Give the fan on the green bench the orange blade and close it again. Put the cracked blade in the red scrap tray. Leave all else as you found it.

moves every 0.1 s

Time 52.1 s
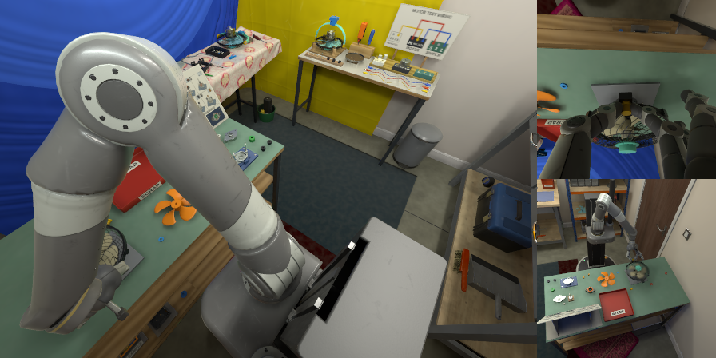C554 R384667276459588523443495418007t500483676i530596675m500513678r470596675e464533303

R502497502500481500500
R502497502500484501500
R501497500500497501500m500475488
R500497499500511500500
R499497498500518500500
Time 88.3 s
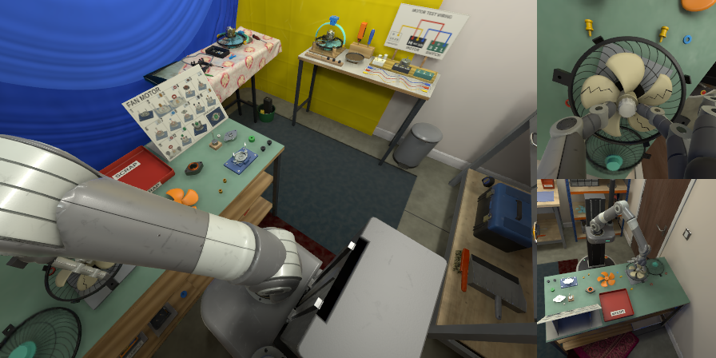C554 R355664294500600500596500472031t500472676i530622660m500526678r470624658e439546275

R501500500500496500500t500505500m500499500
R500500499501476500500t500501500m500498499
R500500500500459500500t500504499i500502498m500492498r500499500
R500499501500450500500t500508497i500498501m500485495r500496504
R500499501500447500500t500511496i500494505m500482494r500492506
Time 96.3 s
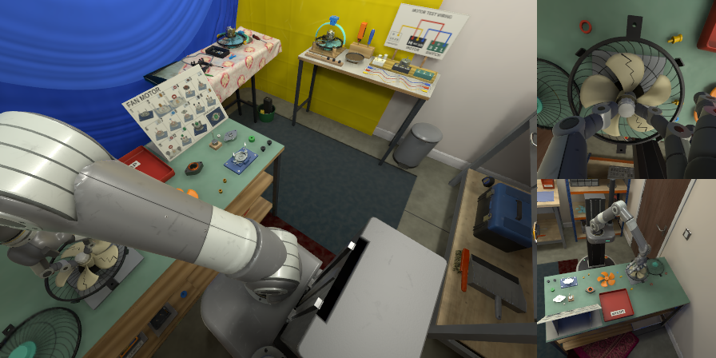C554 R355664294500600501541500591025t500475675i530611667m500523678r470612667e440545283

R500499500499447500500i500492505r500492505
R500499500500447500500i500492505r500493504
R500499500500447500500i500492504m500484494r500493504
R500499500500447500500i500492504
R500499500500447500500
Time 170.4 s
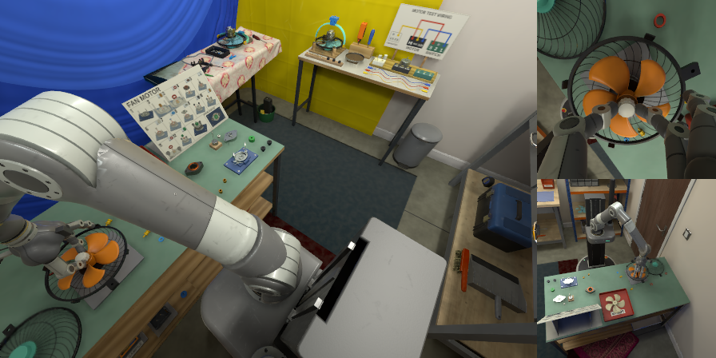C554 R355664294500600500463500593026t500475676i530600674m500524678r470600674e441545292

R500499500500550500500
R500500500501551500500
R501500500501551500500t500504499
R501499500500542500500t500502499m500496499
R500499500500530500500t500499500m500501500
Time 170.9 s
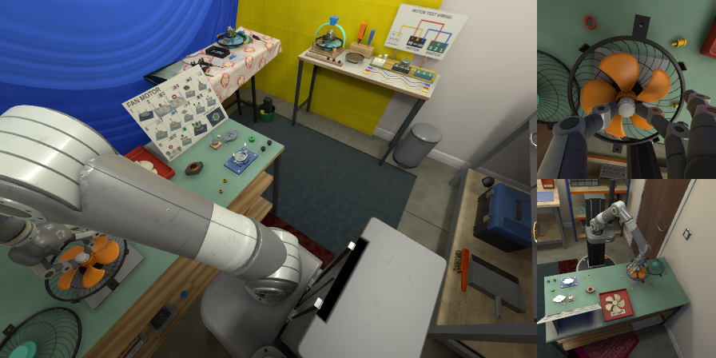C554 R355664294501600500548500588027t500474676i530600674m500524678r470600674e440545284

R500500500500517500500t500498500m500502500
Rt500497500m500503500
Rt500496500m500503500
Rm500503500
Rt500497500i500510494m500503500r500510494
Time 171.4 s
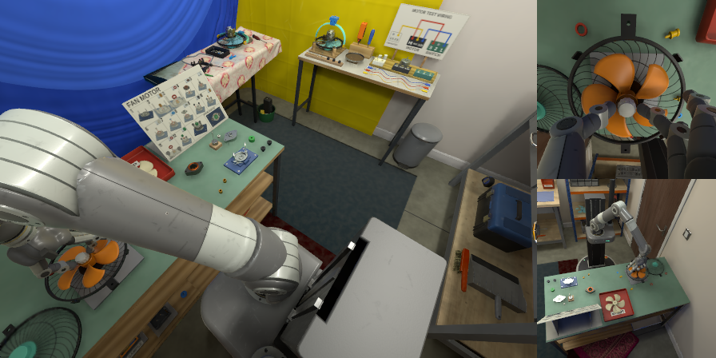C554 R355664294501600500556500583035t500470676i530600674m500528678r470600674e440545283

Ri500516490r500516490
R501499500500495500500i500516490r500516490
R501499500500486500500i500513491r500513490
R500500500500473500500i500510492r500510492
R500500500500459500500i500507494
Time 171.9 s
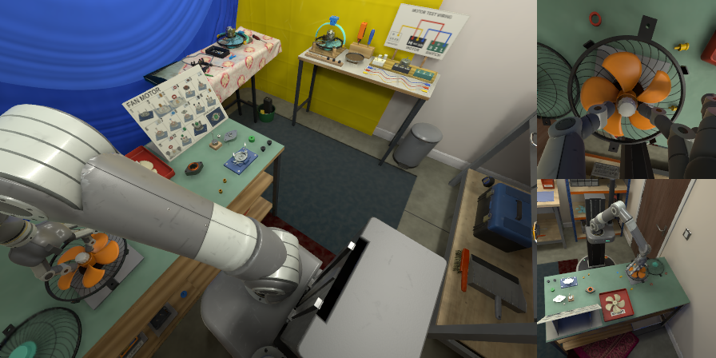C554 R355664294501600500529500596038t500468676i530621660m500530678r470622659e440545285

R500500501500452500500
R500500500500450500500i500502498
R500500500499449500500r500501499
R500500500499449500500
R500500501500450500500
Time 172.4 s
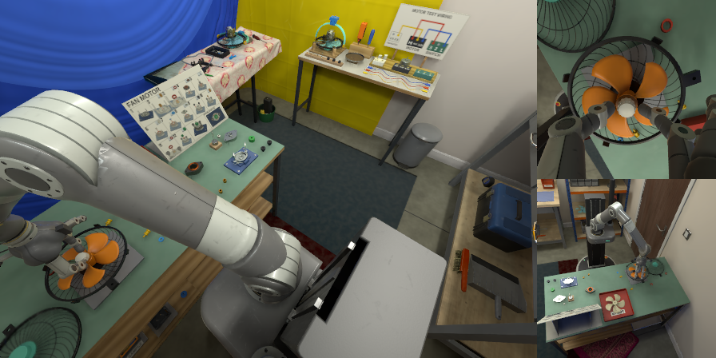C554 R355664294500600500437500578038t500468676i530624657m500530678r470624657e441545292

R500500500500450500500
R500499500500450500500
R501499500500450500500e501503517
R501500500500450499500
R500500501500450499500
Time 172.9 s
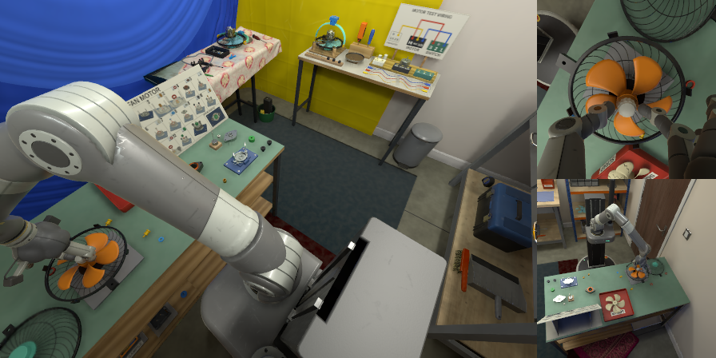C554 R355664294500600501400500492038t500468676i530624657m500530678r470625657e441547300

R500500500499449500500
R500500500499449500500
R500500501500450500500
R500500500500450500500
R501500500500450500500
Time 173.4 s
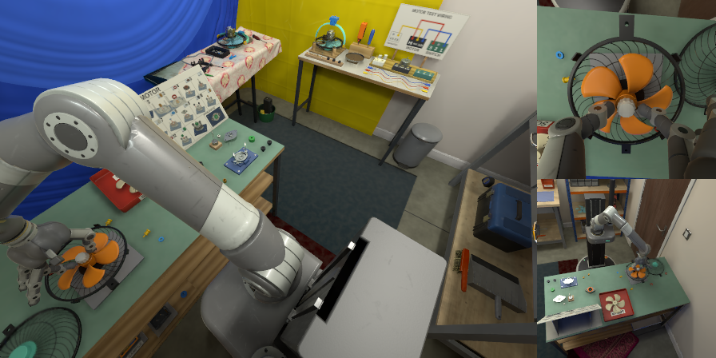C554 R355664294500600500450500413038t500468676i530624657m500530678r470625657e442549307

R500500500500450500500
R500500500500450500500
R500500500500450500500
R500500500500449500500
R500500500500449500500
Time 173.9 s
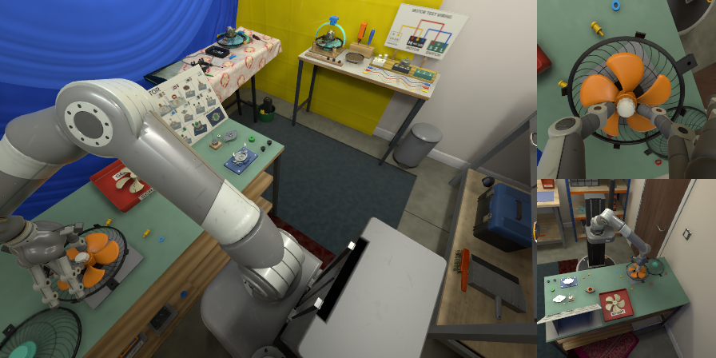C554 R355664294500600500544500410038t500468676i530624657m500530678r470625657e442551314

R500500500500450500500
R500500500500450499500t500501500m500498500
R500500500500458500500t500505500m500494500
R500501500500470500500
R501500500500489500500t500505500m500494500
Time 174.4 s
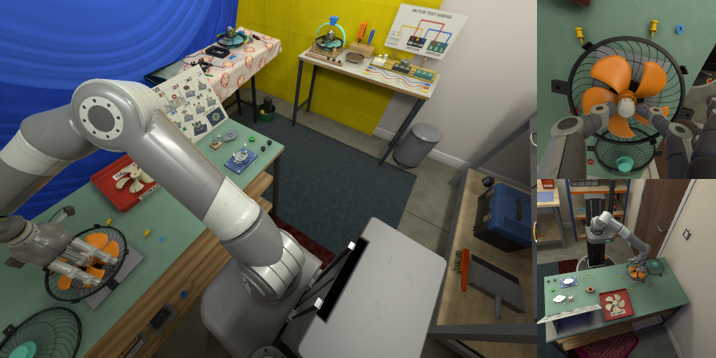C554 R355664294500600500593500464029t500472676i530624657m500525678r470625657e442554319

R500499500500508500500t500505500m500495500e500501501
R500499500500526500500t500502500m500497499
R500500500500542500500t500504498i500497503m500493497r500495504
R500500500500550500500t500504498i500494505m500492497r500493506
R500500500500552500500t500506498i500492506m500491497r500492506
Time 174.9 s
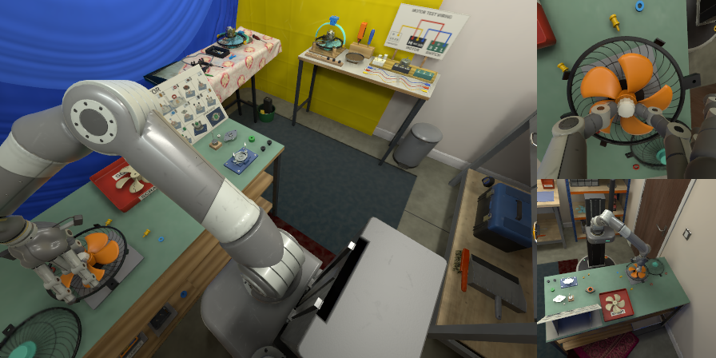C554 R355664294500600500551500414026t500473676i530620660m500523678r470620661e442553316

R500499500501551500500i500492506r500492506
R500499500501551500500i500492506r500492506
R500500500500552500500i500493505r500492505
R501499500500552501500i500492505r500492505
R501499500500551501500i500492505r500492505
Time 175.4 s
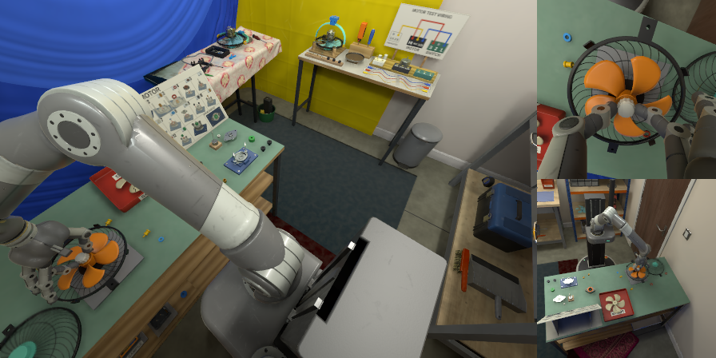C554 R355664294500600500456500410026t500474676i530608669m500523678r470607669e442549308

R500500500500551500500
R500499500500551500500i500494503r500494504
R501499500500552500500i500495503e500497490
R501500500500552500500
R501500500500551500500
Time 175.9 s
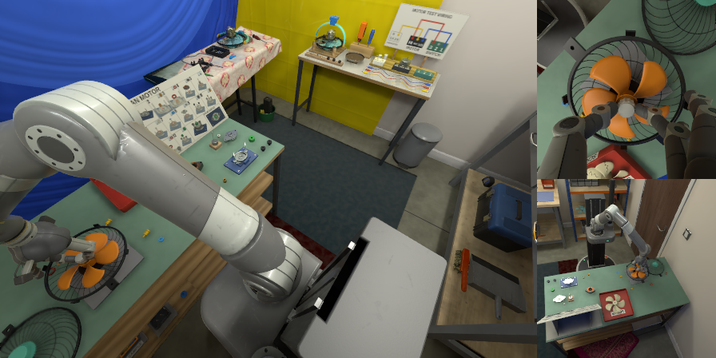C554 R355664294500600500401500488026t500474676i530601673m500523678r470601674e441547302

R501499500500551500500
R501499500500551500500
R501500500500551500500
R501500500500552500500
R501499500500552500500
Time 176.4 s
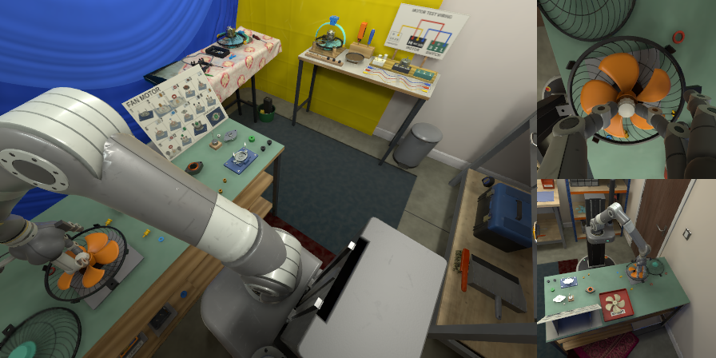C554 R355664294500600500436500576026t500474676i530600673m500523678r470600674e441546294

R501499500501551500500
R500500499501551500500
R500500499500551500500
R501499500500543501500t500502499m500496499
R501499500500530501500t500499500m500500501
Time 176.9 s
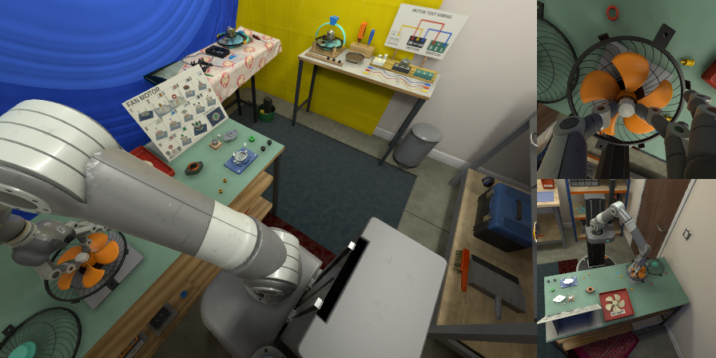C554 R355664294500600500519500598027t500474676i530600673m500524678r470600674e440545287

R500500500500517500500t500498500m500502500
R500500500t500497500m500503500
Rt500496500m500503499
Rt500496500m500503500
Ri500508496m500503500r500508495
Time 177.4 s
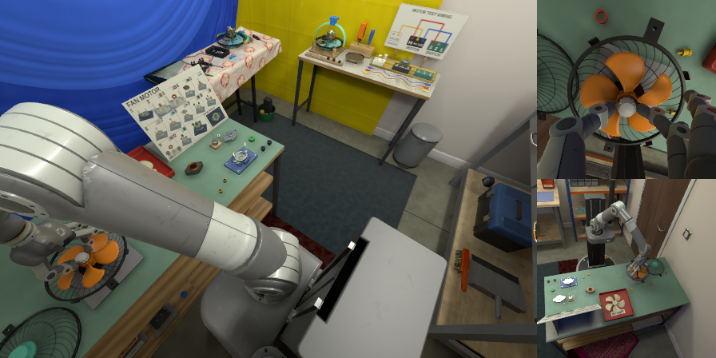C554 R355664294500600500528500596035t500469676i530601673m500528678r470601674e440545286

Ri500515491m500502500r500516490
R500500500500495500500i500516489r500516489
R500500500500486500500i500514489r500515489
R500500500500473500500i500510492r500510492
R500500500500459500500i500507495
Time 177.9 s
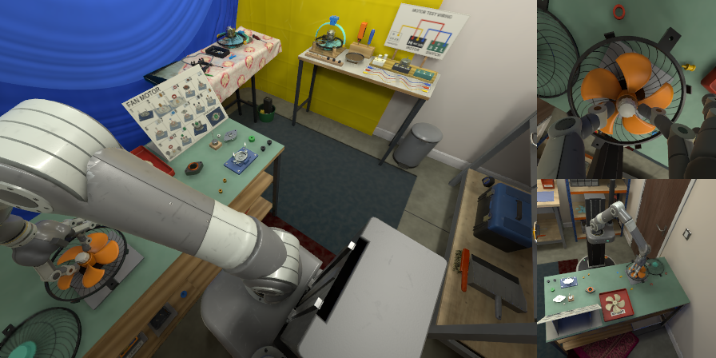C554 R355664294500600500498500600038t500468676i530622659m500529678r470622659e440545287

R501500501500451500500i500504497r500503497
R501500501500448500500
R500499500500448500500e501501518
R500499500500449499500i500502498r500501499
R500500501500449499500
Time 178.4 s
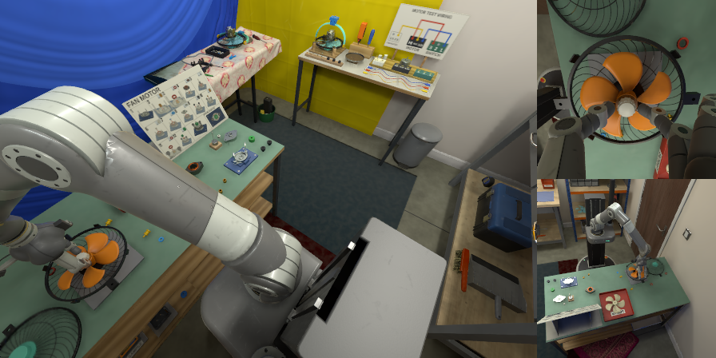C554 R355664294500600501415500553038t500468676i530622660m500529678r470624657e441546295

R500500500499449500500i500504496
R500500499499449500500
R501500500500449500500
R500500500500449500500i500504496
R500500500500449500500
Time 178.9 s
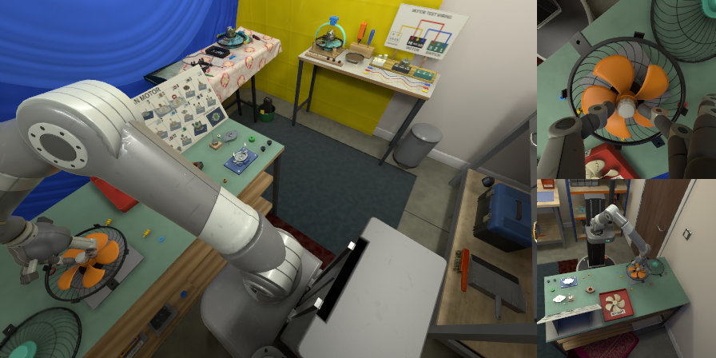C554 R355664294500600500409500459038t500468676i530622659m500529678r470624657e441547303

R500500501500449499500
R500500500500448499500
R500500500500449500500
R500500500500449500500
R500500500500449500500
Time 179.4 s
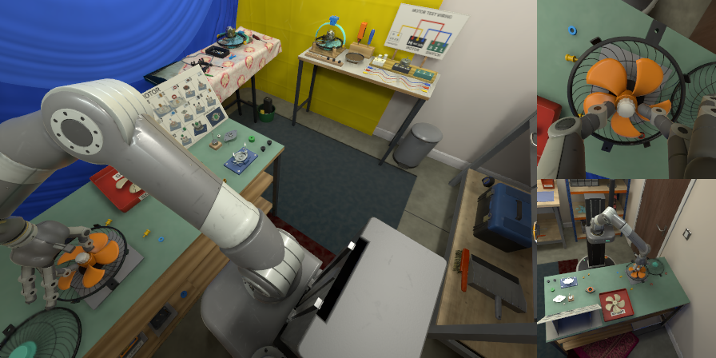C554 R355664294500600500485500401038t500468676i530622659m500529678r470624657e441550310

R500500500500449500500
R501500500500449499500
R500499501500449499500
R499500501500449500500e500508516
R500500500500449500500t500501500i500503497m500499500
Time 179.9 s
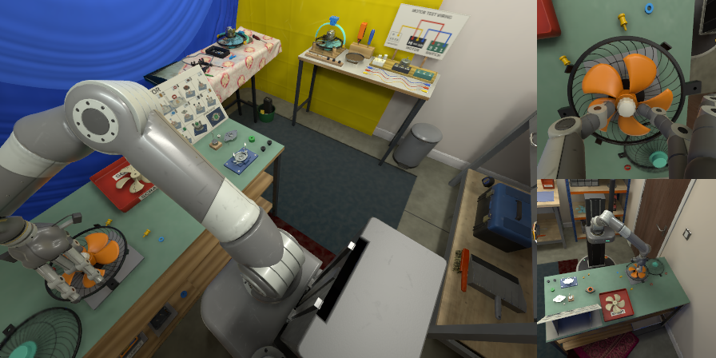C554 R355664294500600501574500433038t500468676i530622659m500529678r470624657e442553317

R501500500500457500500t500505500m500494500
R500500500500470500500
R500500500500489500500t500505500m500494500
R500500500500508500500t500505500m500498500
R500500500500526500500t500501500i500503497m500496499
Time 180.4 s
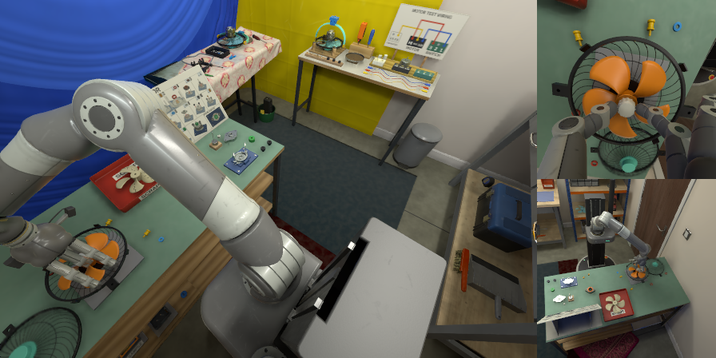C554 R355664294500600501588500453029t500473676i530621660m500525679r470624657e442555320

R500500500500542500500t500504498i500501499m500492497r500496504
R501500500500550500500i500496503m500491497r500493506
R500500500500552500500t500505498i500495504m500491497r500493506
R500500500500552500500i500495504r500492506
R500500500500551501500i500498502r500492506
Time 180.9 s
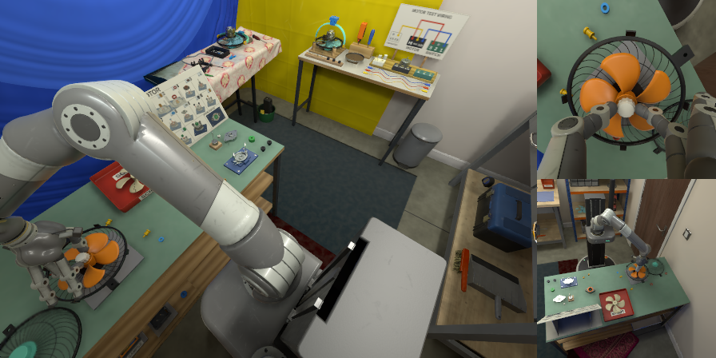C554 R355665294500600500513500401028t500473675i530613667m500524678r470616664e441551313

R501500500500551501500i500499501r500492506
R501499500500552500500i500499501r500492505
R500500500500552500500r500492505
R500500500500552500500e500497490
R501499500500552500500r500494503
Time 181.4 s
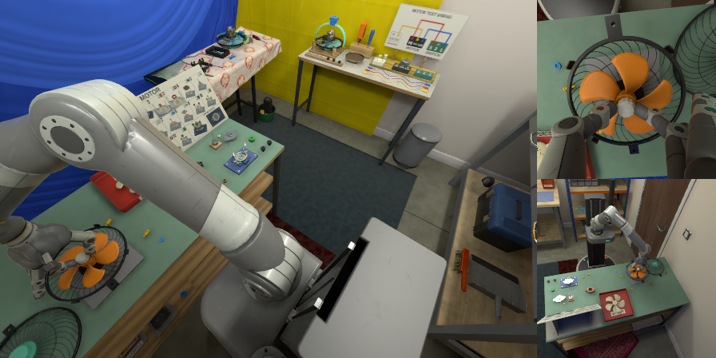C554 R355664294500600500424500435028t500473675i530611668m500524678r470605672e441548306

R501500500500551500500
R501500500500551500500
R501499500500552500500
R501500500500552500500
R501500500500551500500
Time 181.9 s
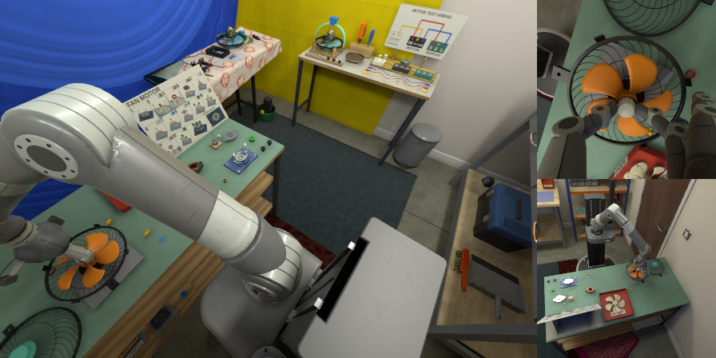C554 R355664294500600500404500528028t500473675i530611668m500524678r470601673e441547299

R501500500500551500500
R501500499500552500500
R501499499500552500500
R501500500500551500500
R500500500501551500500
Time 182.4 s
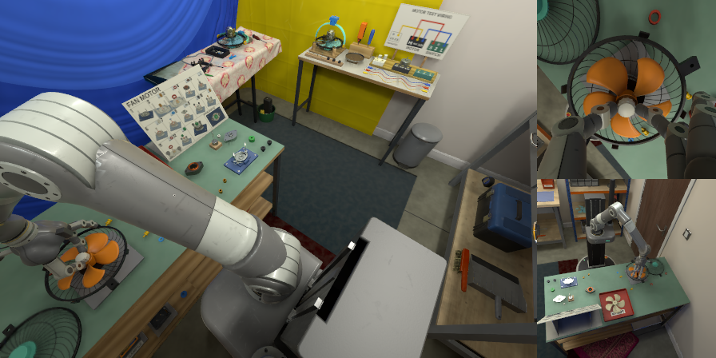C554 R355665294501600500471500596028t500473675i530611668m500524678r470601673e440545291

R500499499501552500500r500499501
R500500499500544501500t500502500m500496499
R501500500500530501500t500499500m500501500r500500499
R501499500500517500500t500498500m500502500r500500499
R500500500t500497500m500503500
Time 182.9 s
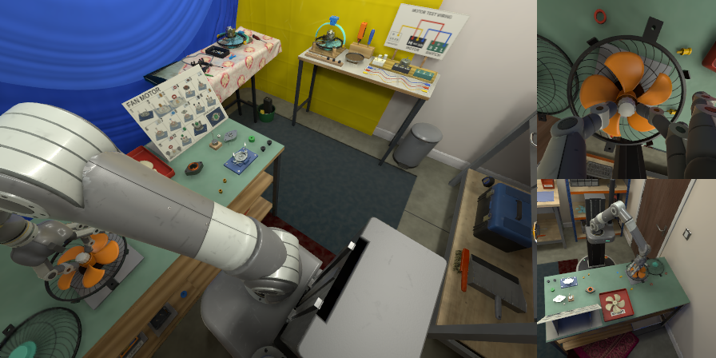C554 R355664294500600500531500595032t500472676i530611668m500526678r470600673e440545286

Rt500497500m500503500r500501500
Rt500498500m500502500
Ri500506495m500502500r500510495
R500500500500495500500t500499500i500508494r500517490
R500500500500486500500i500509493r500518488
R500500500500473500500t500499500i500508493r500513490e501500511
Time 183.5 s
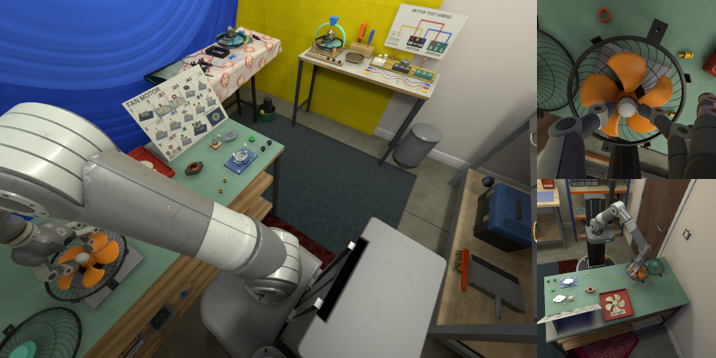C554 R355665294500600500521500598037t500469676i530619662m500529678r470617664e440545286

R500500500500459500500
R501499501500451500500i500504496r500505496
R501499500500449500500r500505496
R500500500500449500500i500503497
R500500500500450500500
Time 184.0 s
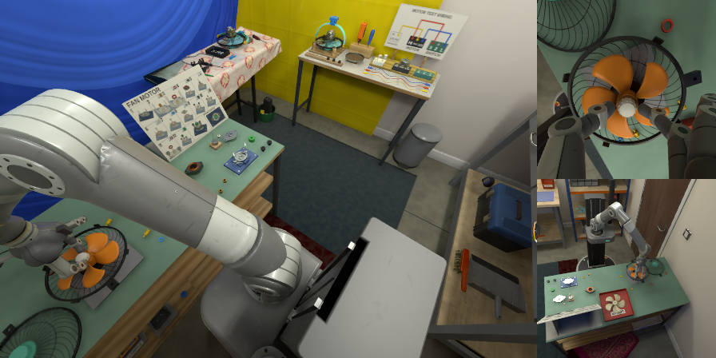C554 R355665294500600501437500577038t500469676i530620661m500530678r470623658e441546294

R500500501500450499500r500502498
R500500500500449499500i500503497
R500500500499449500500i500506494
R501500500499450500500
R501500501500450500500i500507494
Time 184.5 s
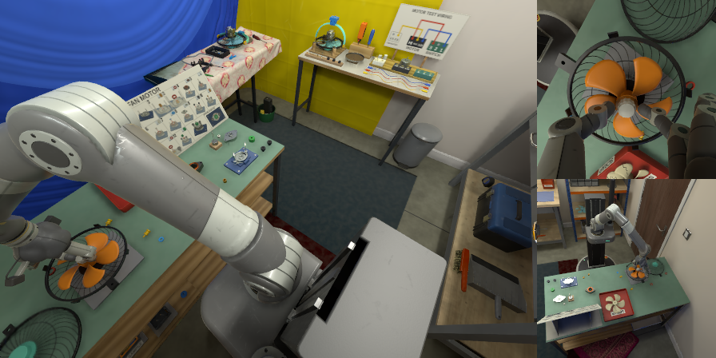C554 R355665294500600500400500491038t500468676i530618662m500530678r470623659e441547301

R500500501500449500500
R500500500500449500500i500504497
R500500500500450500500i500502498
R500500500500450499500
R499500500500450500500e500507516
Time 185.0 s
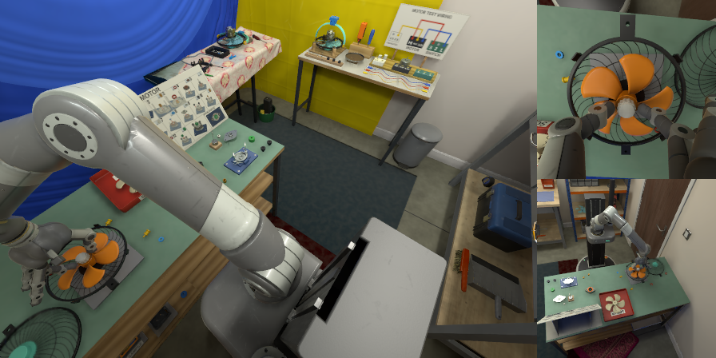C554 R355665294500600500451500413038t500468676i530624658m500530678r470623659e441549308

R500500500500449500500i500501499
R501500501500449500500
R500499500500449500500
R500500500500450500500t500501500m500499500r500502498
R500500500500458500500t500505500m500494500
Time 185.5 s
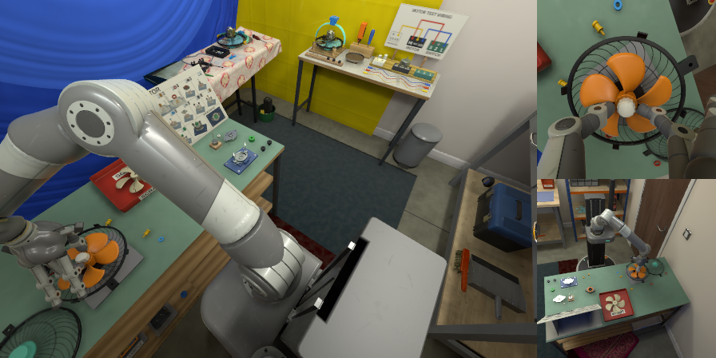C554 R355664294500600500545500411038t500469676i530625657m500529678r470623659e442552315

R500500500500470500500
R500500500500489500500t500505500m500494500
R500500500500509500500t500505500m500495500
R500500500500527500500t500501500m500497499e499494487
R500500500500542500500t500503499i500496504m500493497r500500499
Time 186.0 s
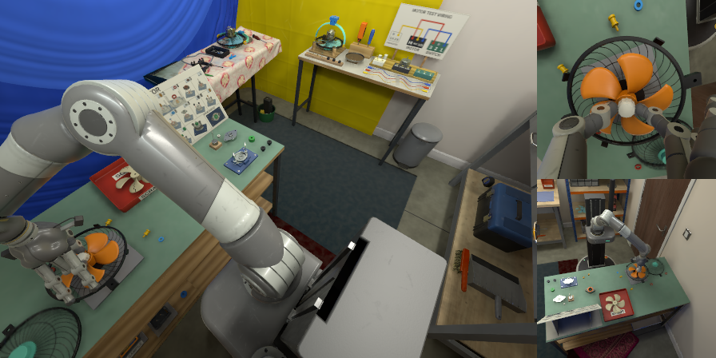C554 R355664294500600500551500414027t500473676i530625657m500524679r470622659e442552314

R500500500500550500500t500504499i500493506m500492497r500496503
R500500500500552500500t500506498i500493506m500491497r500494505
R500499500500551500500i500492506m500492498r500495504
R500500500500551500500i500492506r500497502
R500500500500551500500i500492506
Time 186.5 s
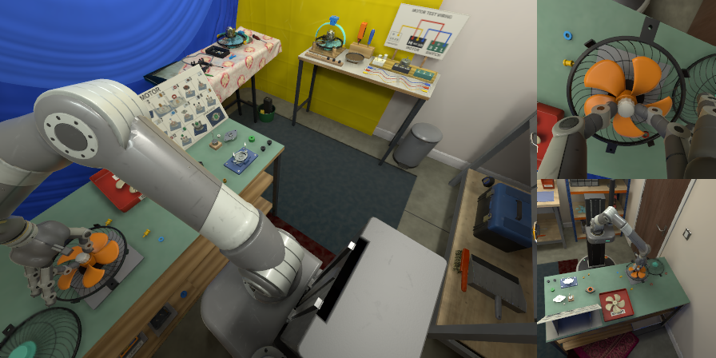C554 R355665294500600500458500409026t500474676i530614665m500523678r470612667e441549307

R501499500500552500500i500492505r500499500
R501500500500548500500
R501500500500536500500
R500499500500523500500i500495503
R500500500500511500500
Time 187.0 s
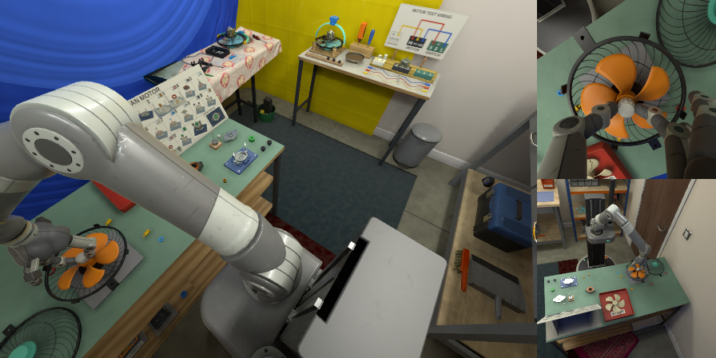C554 R355664294500600500407500464026t500474676i530606671m500523678r470605672e441547301

Ri500495503r500505496
hold
hold
R501499500500507500500m500490497r500506496
R501499500500517500500t500510497m500484494
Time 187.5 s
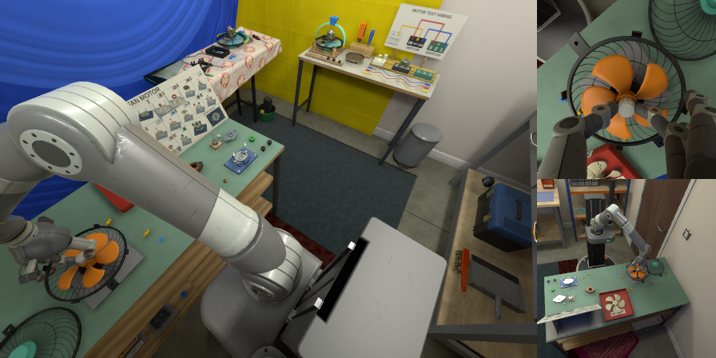C554 R355664294500600500403500474026t500474676i530601674m500523678r470606672e441547300

R501500500500530500500t500511496i500498500m500481493r500505497
R500500500500540500500i500497501r500503498
R500499500500542500500i500496502r500501499
R501499500500537500500i500496502
R501499500500522500500r500499501
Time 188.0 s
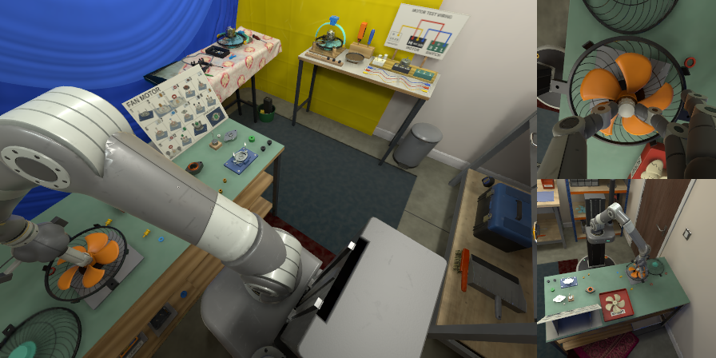C554 R355665294500600500408500540025t500475675i530596676m500523678r470608670e441546295

Rr500496502
hold
hold
R500499500500508500500r500496502
R500499500500518500500r500495502
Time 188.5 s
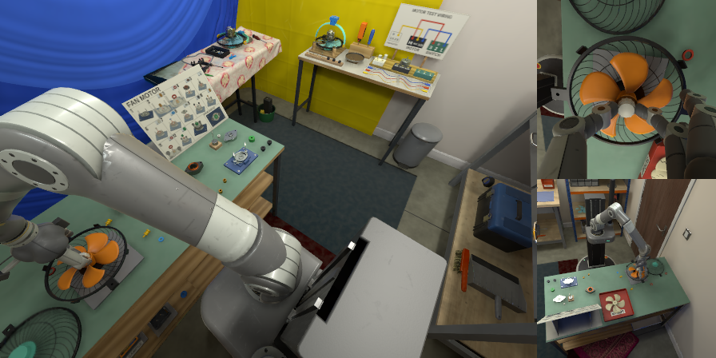C554 R355665294500600500414500550025t500475675i530595676m500523678r470602673e441546294

R501499500500529500500
R501499500500539500500r500496502
R501499500500542500500r500495502
R500499500500538500500
R501499500500523500500
